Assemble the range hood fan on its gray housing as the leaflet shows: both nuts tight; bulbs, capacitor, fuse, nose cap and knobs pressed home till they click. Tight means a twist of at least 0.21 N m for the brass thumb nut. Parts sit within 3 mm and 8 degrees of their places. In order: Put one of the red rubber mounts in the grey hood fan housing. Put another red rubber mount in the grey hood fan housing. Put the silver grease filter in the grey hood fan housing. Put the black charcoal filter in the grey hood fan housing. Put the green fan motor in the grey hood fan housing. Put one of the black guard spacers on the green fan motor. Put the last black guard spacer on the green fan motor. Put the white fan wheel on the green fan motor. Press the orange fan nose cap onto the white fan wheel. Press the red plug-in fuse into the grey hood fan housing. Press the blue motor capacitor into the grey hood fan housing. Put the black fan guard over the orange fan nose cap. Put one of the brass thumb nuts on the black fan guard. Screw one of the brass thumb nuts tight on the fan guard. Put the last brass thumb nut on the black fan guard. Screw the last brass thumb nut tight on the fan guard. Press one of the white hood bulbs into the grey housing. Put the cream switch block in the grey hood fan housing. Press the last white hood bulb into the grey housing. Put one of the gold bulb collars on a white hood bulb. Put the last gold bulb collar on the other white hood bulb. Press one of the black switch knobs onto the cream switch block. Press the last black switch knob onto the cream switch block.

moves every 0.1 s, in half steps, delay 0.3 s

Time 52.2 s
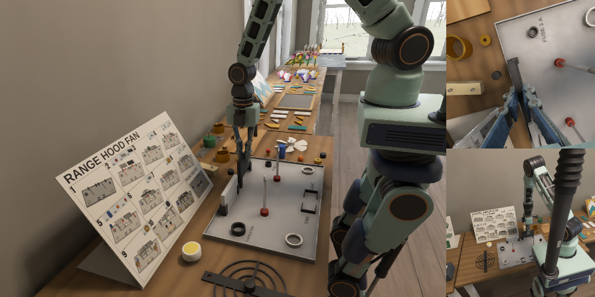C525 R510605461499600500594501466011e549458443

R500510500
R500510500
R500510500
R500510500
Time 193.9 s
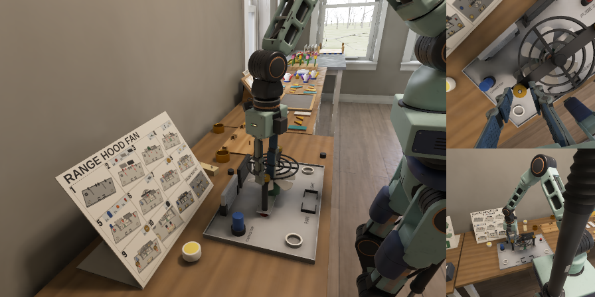C525 R522592412500600500562500578037e571455438

R500500500498400501500
R501500502500440500500
R500500500500478500500
hold
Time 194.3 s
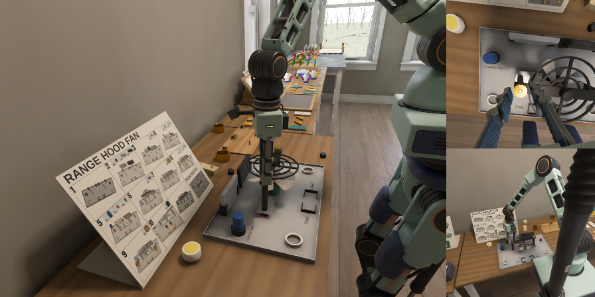C525 R522592412499600500487500599037e570458447

R500500500500502500479
hold
hold
hold
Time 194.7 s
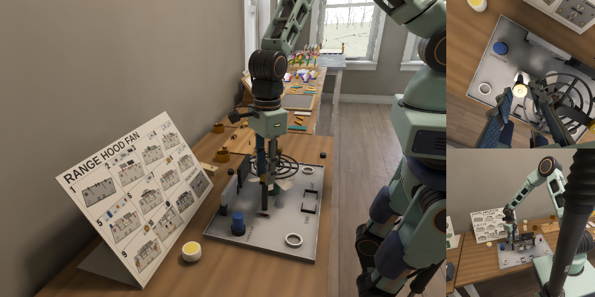C525 R522592412499600500461500592037e570459450

hold
hold
hold
hold
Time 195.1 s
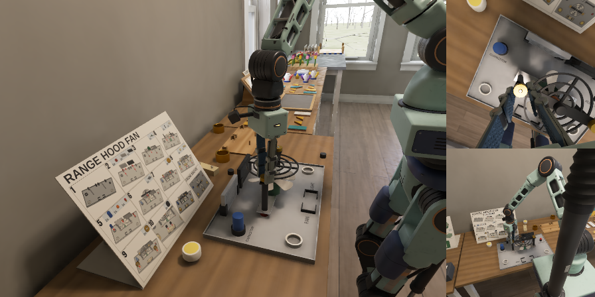C525 R522592412499600500462500592027e570459450

R500500500500542500500
R500500500500586500500
R500500500500602500500
R500500500500602500500e506484456
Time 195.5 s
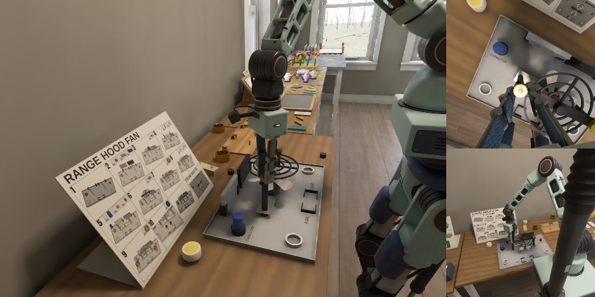C525 R522592412499600500465500594026e570459450

R501500502500600500500
R501500502500602500500
R501500502500602500500
R501500502500602500500
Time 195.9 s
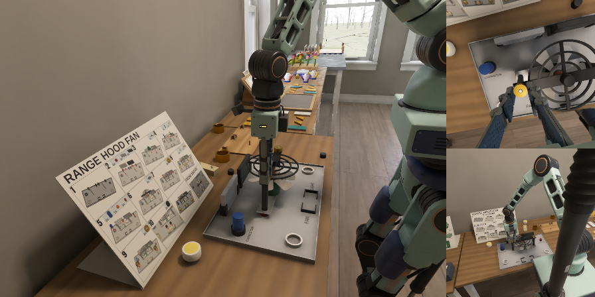C525 R522592411499600500548501588026e571455440

R501500502500602500500
R501500502500600500500
R501500502502602499500
R501500502502602499500
